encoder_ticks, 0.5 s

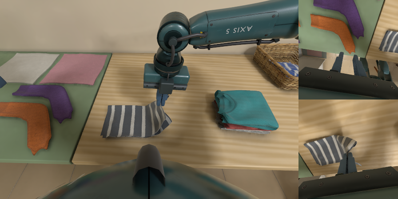R joints 108 24 -104 109 -76 75 -98, 394 -36 103, 0 6 -100, -2 -100 -6, 2. L joints 122 77 -99 113 -74 109 -148, 360 371 213, -1 1 -100, -9 -100 -1, 28. Torso joints 304. Base. Head 0 48. Camera 108 0 430, 67 0 -74, 0 -100 0
3279,2322,861,3283,1186,2902,934,2,3441,2926,923,3331,1203,3287,366,28,304,0,0,2048,2047,2595

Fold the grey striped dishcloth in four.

3299,2187,889,3170,1233,2938,968,0,3441,2926,923,3331,1203,3288,366,28,303,0,0,2048,2047,2595
